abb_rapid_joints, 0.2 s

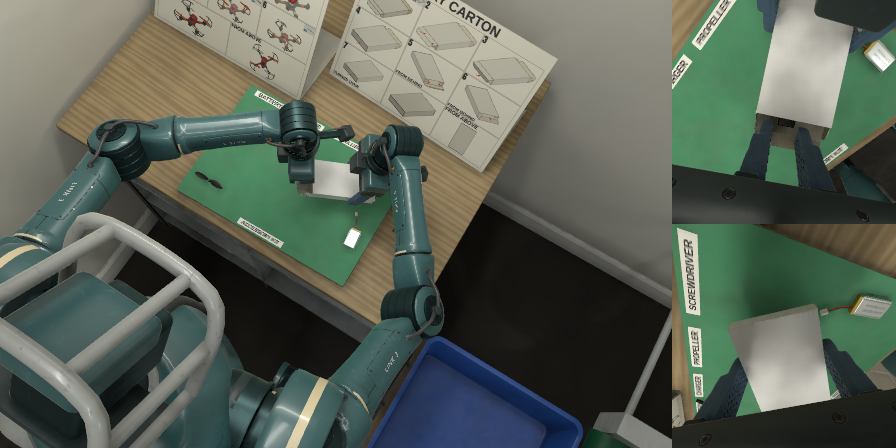R joints 54 15 -47 60 -113 93 96, 542 -94 73, -15 34 -93, -91 -41 -1, 73. L joints 70 8 -77 71 -112 93 -5, 505 0 116, -1 -1 -100, -91 -42 1, 24. Torso joints 446. Base. Camera 106 -243 1242, 27 12 -95, 41 -91 1
T_ROB_R: MoveAbsJ [53.9,15.4,-47.1,59.7,-113.4,92.9,95.6], vmax, fine, tool0;
T_ROB_R: g_MoveTo 73.2;
T_ROB_L: MoveAbsJ [69.6,8.0,-76.7,71.3,-112.0,92.6,-5.1], vmax, fine, tool0;
T_ROB_L: g_MoveTo 24.2;
Set_torso [445.6];
Set_base [0.0,0.0,0.0];

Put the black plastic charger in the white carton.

T_ROB_R: g_MoveTo 70.6;
T_ROB_L: MoveAbsJ [69.6,8.1,-76.7,71.4,-112.0,92.6,-5.1], vmax, fine, tool0;
T_ROB_L: g_MoveTo 32.2;
Set_base [-0.1,0.1,0.0];
